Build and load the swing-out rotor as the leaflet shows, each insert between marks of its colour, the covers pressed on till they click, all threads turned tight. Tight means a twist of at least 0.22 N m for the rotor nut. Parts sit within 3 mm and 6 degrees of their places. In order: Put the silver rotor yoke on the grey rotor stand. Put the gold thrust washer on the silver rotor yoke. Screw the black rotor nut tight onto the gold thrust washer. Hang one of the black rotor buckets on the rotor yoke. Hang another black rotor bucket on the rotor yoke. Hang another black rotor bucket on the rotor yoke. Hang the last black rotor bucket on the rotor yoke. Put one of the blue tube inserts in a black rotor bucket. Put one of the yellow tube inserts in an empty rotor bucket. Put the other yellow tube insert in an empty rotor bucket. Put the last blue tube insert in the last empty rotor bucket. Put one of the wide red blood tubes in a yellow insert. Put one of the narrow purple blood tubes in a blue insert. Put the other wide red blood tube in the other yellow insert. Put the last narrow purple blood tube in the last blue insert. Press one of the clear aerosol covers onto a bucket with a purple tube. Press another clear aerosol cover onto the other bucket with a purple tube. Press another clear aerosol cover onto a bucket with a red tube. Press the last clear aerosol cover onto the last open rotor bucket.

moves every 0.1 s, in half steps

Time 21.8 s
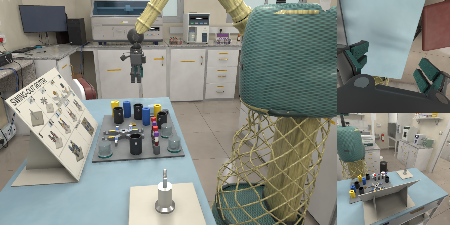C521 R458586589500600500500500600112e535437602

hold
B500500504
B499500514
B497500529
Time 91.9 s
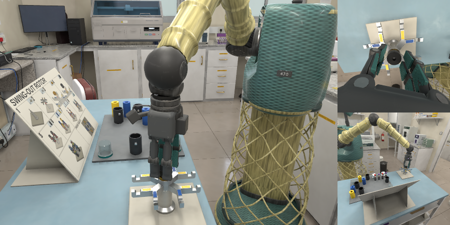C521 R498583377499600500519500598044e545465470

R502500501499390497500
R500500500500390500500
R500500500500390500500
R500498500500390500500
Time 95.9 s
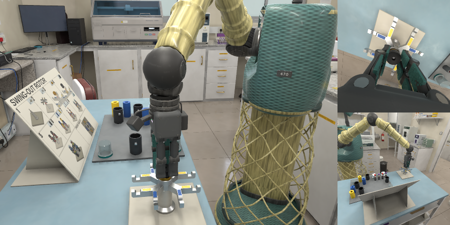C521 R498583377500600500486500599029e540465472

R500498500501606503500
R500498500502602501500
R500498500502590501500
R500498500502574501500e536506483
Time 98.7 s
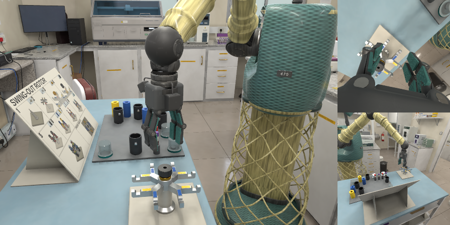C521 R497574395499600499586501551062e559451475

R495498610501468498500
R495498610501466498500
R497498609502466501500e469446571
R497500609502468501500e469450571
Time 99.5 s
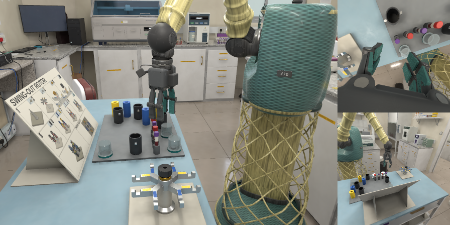C521 R495574445500600499548501588062e547429506

R494502609503468499500
R495504608502468501500
R495506608502468501500e467476581
R497510609503468499500e462482581
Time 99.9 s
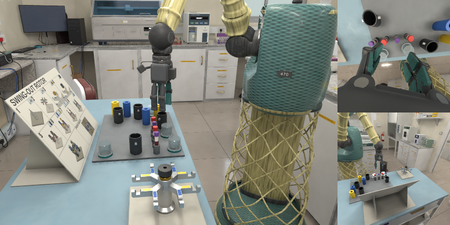C521 R494576468499600499525501597062e540423523

R494516609501468498500e465488573
R494524605500468500500e468492565
R497532601502470501500e465498559
R499540591502472501500
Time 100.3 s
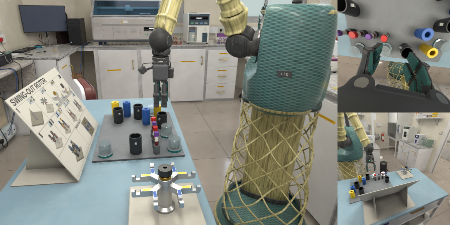C521 R493582491500600499502501600062e531421539

R497546575503478499500
R498544547503486499500
R499534523502494501500
R502518508502498501500
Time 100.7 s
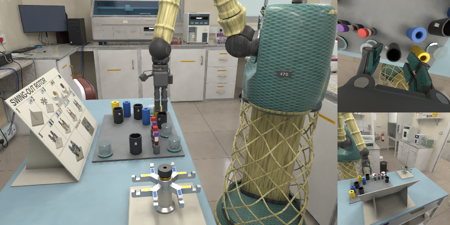C521 R492590500500600500493500600062e525424541

hold
R500500500
R500500500
hold
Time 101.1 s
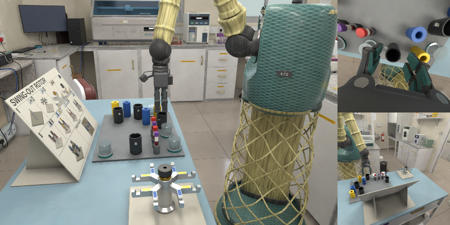C521 R492590500500600500493500600062e524424540

hold
R507508500
R509518501500502500500
R507524500
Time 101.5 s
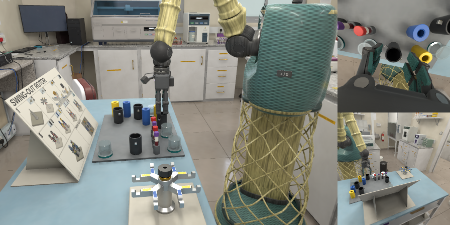C521 R493592500500600500493500600062e524425538

R503524499
R502520501
R502514501
R500508500
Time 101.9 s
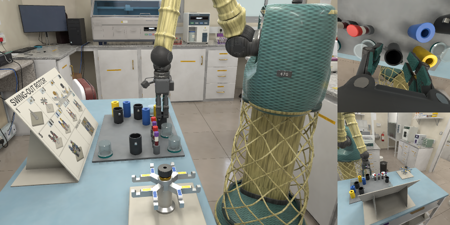C521 R494597500500600500494500600062e522428535

hold
hold
R503498499500500500460
R503498499500500500460
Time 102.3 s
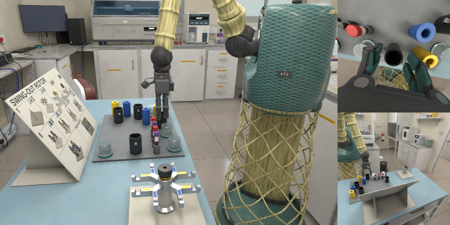C521 R494597500500600500494500600056e521428534

R500500500500500500460
R500500500500500500460
R500500500500500500490
R500500500500500500490
R500500500500500500490
hold
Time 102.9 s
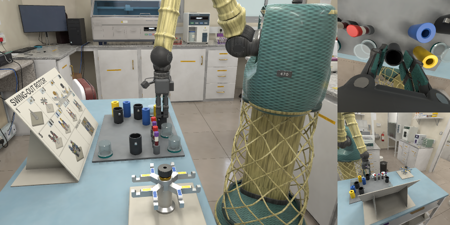C521 R494597500500600500494500600041e521428535

hold
hold
hold
R500484500
R501466498
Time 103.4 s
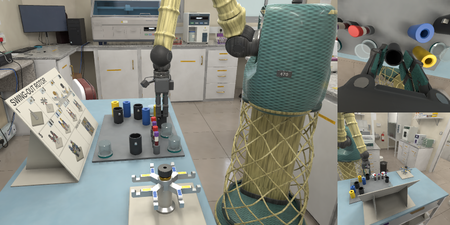C521 R493596500500600500494500600041e522427536

R502438497
R501418491
R499408470500496500500e544462554
R497414447500494500500e535472538
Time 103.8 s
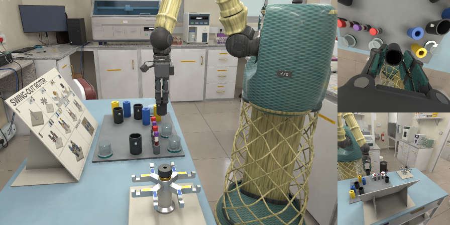C521 R493578496500600500492500600041e531419546

R493430425500492500500
R489448408500490500500
R490468397500488500500
R491484392500488500500
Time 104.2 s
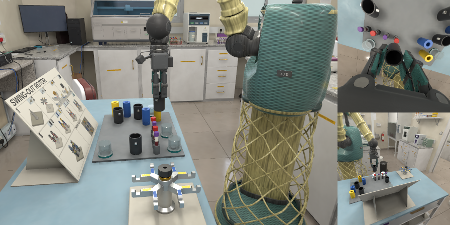C521 R492568476500600501484499599041e534418542

R491496392498488499500e480528443
R490500390498488499500e476532443
R489500391497488501500e477534441
R489500391499488502500e484534438
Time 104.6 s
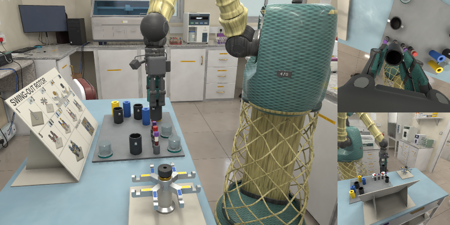C521 R489568452500600501475499597041e530425529

R491500392499488502500
R491500392497488501500
R489500391497486501500
R489500391497486501500
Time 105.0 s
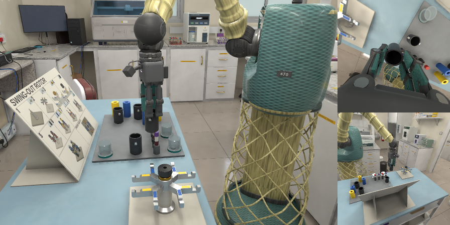C521 R487568429500600501466499594041e527434515

R491502392499488502500
R491502392499488502500e488552436
R491502392497488501500
R489504391497488501500
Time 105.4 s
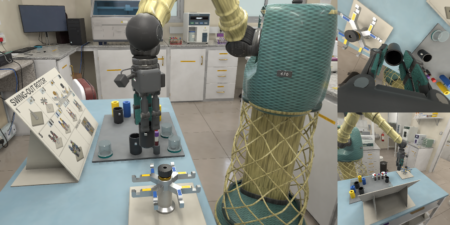C521 R486568408500600501459499591041e525445500

R489508391499488502500
R491510392499488502500
R491512400499488502500
R492514412497490501500
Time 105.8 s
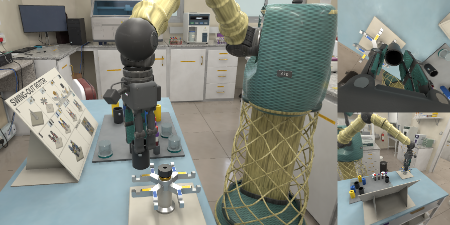C521 R483570383500600501450499586041e525460485

R494516438497494501500
R495514461497496501500
R498508482
hold
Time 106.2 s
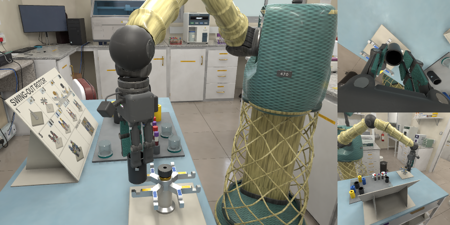C521 R482573375500600500448500585041e525470478

hold
hold
R502506501
R501512503
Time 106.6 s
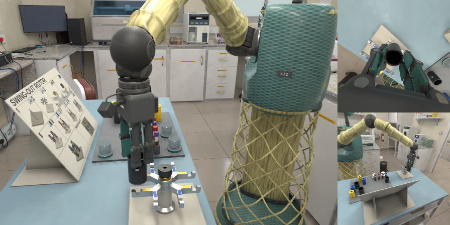C521 R482573375500600499448500585041e525470478

R499516502
R500518500
R502520501
R502522501
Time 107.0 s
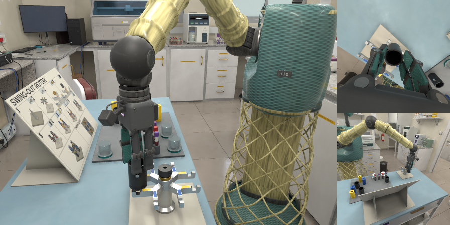C521 R482578376500600500448500585041e525471477

R500526500
R500530500
R500530500e488518497
R502528501e489516498
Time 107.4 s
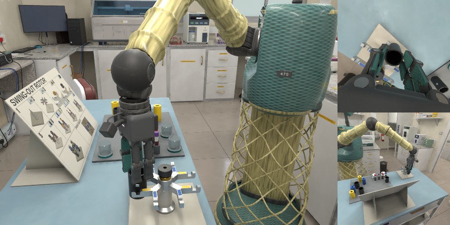C521 R482585376500600500448500585041e523475476

R502522501
R502516501500498500500
R502512501
R500512500
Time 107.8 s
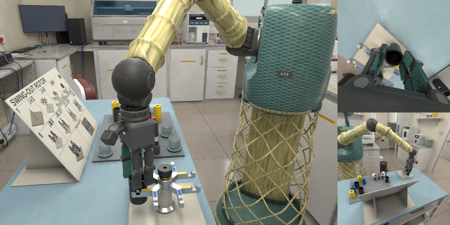C521 R482589376500600500447500585041e523477475

hold
hold
hold
R502500501500500500511
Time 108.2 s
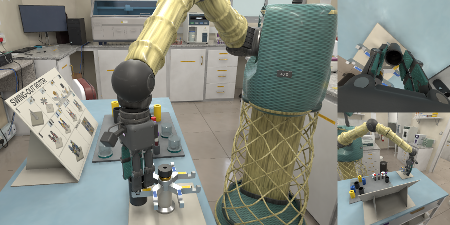C521 R482589376500600500447500585041e523478475

hold
hold
hold
R501492498
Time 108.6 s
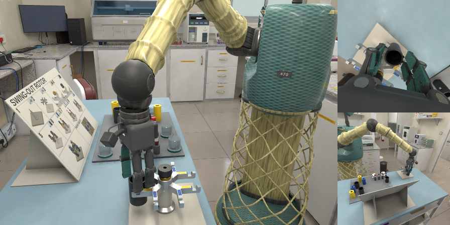C521 R482589376500600500447500585052e523478475

R501478498
R501458503
R499436509
R496430531500498500510
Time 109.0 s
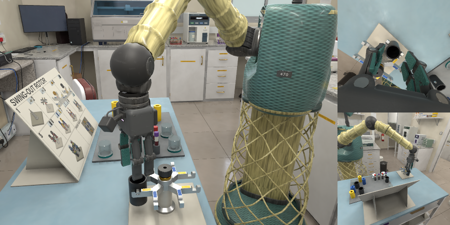C521 R482579377500600500447500585052e523473477

R492444565500494500500
R487466590500490500500
R485480601500490500500
R487492602501490498500
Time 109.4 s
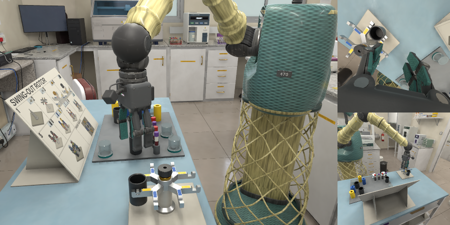C521 R479572396500600499442500581062e521458491

R488496600503490499500e475452573
R487500602503490499500e474458574
R487502602500490500500e475460573
R487508602500490500500e477466569
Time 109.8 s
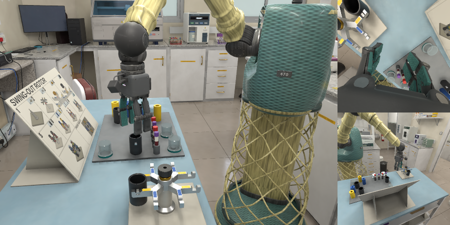C521 R476573418499600499436500576062e515448507

R487514602503492499500e478472565
R487524598503492499500e477482559
R488536593503490499500
R489548584502492501500
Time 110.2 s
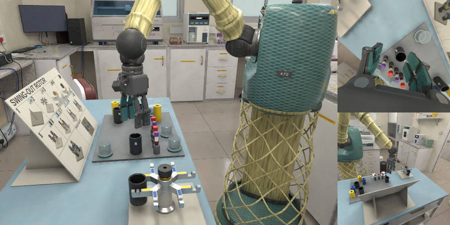C521 R473579439500600500430500572062e510443520

R491554567500494500500
R494552544
R498542521503498499500
R500528507
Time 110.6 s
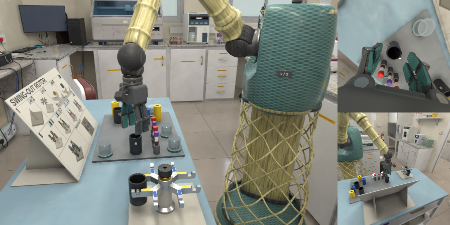C521 R472590447500600500429500570062e506445523

hold
R502500501
hold
hold
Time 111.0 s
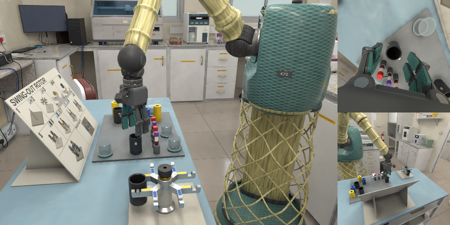C521 R472590447500600501429499570062e506446522

R500508500
R502516501
R502522501
R502522501
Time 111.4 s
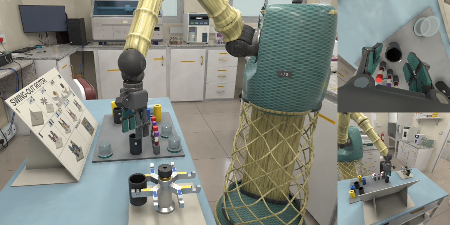C521 R472594447500600501429499570062e506448521

R500518500
R500512500
hold
hold
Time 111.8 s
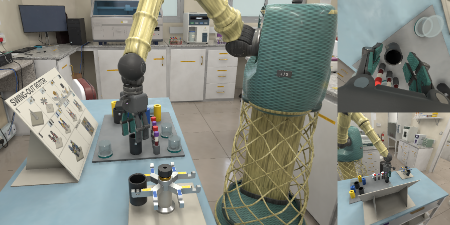C521 R472596447500600501429499570062e505449519

R502500501497500501460
R502500501497500501460
R502500501500500500460
R501498498500500500460
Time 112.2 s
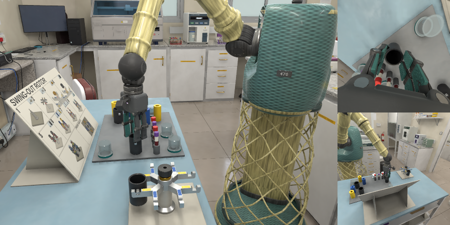C521 R472597448500600500429500570042e505449520

R501498498500500500490
R501500498500500500490
R500498500500500500490
hold
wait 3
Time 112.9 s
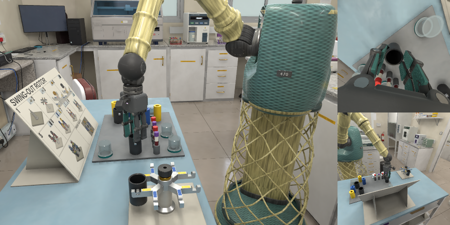C521 R471597447500600500429500570042e505449520

R503484499e499494512
R503468495
R510444485
R519428472
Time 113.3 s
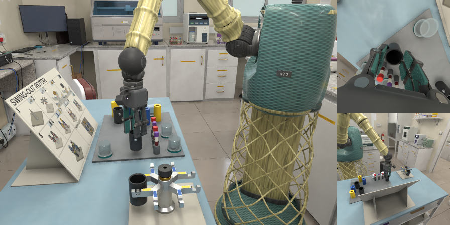C521 R472590446500600499429500570042e506446522

R530424455
R539430439500502500500
R546442428e536484471
R549452420500502500500e535492463
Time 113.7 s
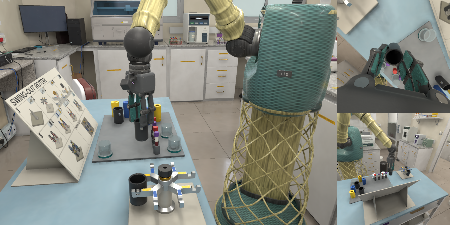C521 R479577436499600499429500571042e514440519

R554464416500502500500e536500454
R557474413
R557486413500502500500
R555494412
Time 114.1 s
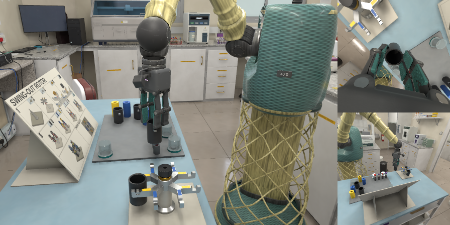C521 R490570418499600500430499572042e523441508

R558498411498502499500
R557498413
R557500413500502500500
R557502413e531532439
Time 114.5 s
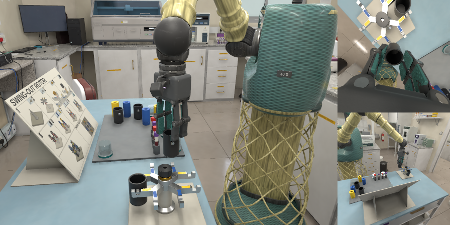C521 R504569397500600501431499573042e531447494

R553506418499502502500
R545510429497502501500
R534512450
R521510469
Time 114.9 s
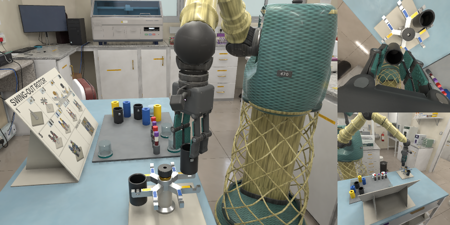C521 R514571382499600500432499574042e537454483

R510508485
hold
hold
hold
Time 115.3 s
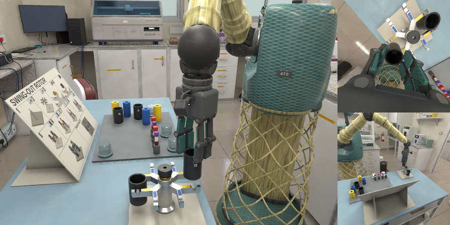C521 R515573380499600500432500573042e538455481

R499506502
R499512502500502500500
R502518501
R502518501
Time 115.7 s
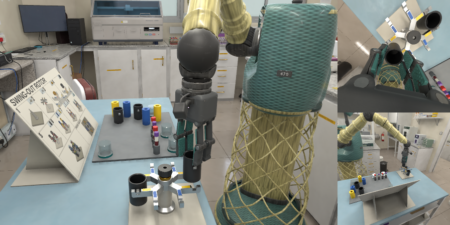C521 R515575380500600500433500574042e537456480

R502520501
R500522500
R500528500
R500530500
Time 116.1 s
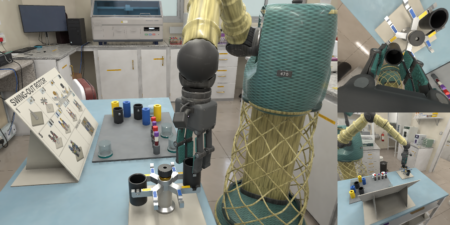C521 R515580380500600500433500574042e537458479

R500530500
R502528501
R502522501
R499518502
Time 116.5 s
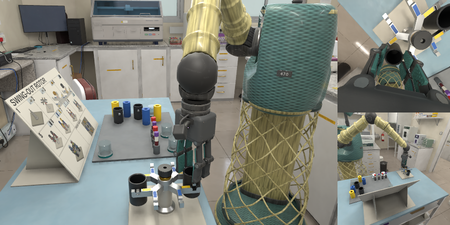C521 R515586380500600500433500574042e537461477

R500514500
R500512500
R500508500
hold
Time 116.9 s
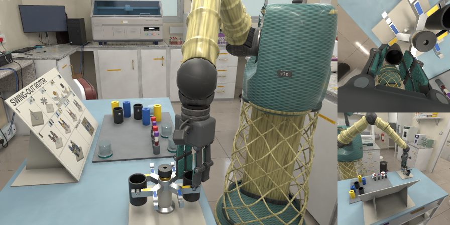C521 R515589380500600500433500574042e536463476

hold
R500502500500500500510
hold
R500500500
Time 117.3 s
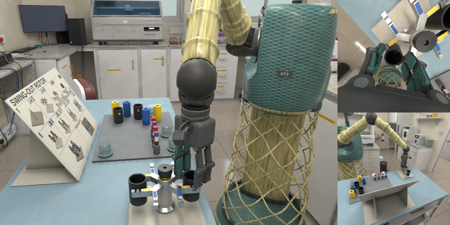C521 R515589380500600500433500574052e536463476

hold
R502488501
R502474501
R493462517500500500510
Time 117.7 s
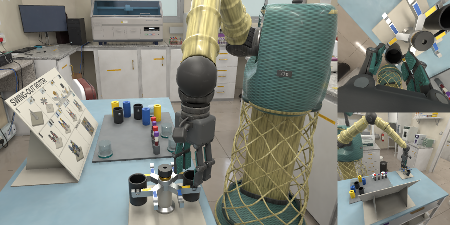C521 R515587380500600500433500574052e537461477

R479458546e481460545
R462460574500502500500e470450562
R452472588
R450484596500502500500
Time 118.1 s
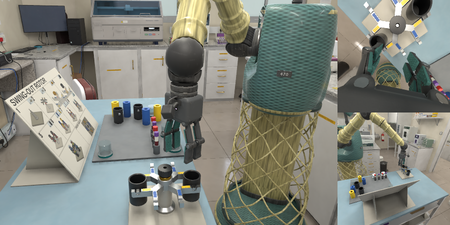C521 R507579394499600499433500575062e532452488

R451494597
R450498599
R448498598503502499500
R448498598e464476567
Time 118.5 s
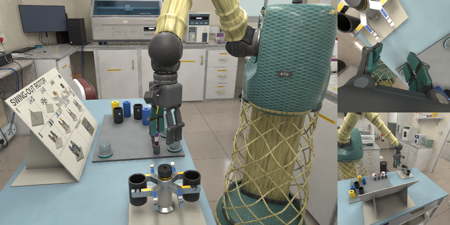C521 R497579415500600499434500575062e525444502

R451500597500502500500
R450500599500502500500
R451498597
R448498598503502499500
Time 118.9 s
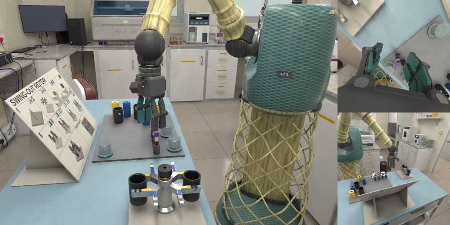C521 R485579436500600499435501576062e517439518

R448500598
R450500599502502501500e473486569
R450498599502502501500e474488571
R450498599e476492571
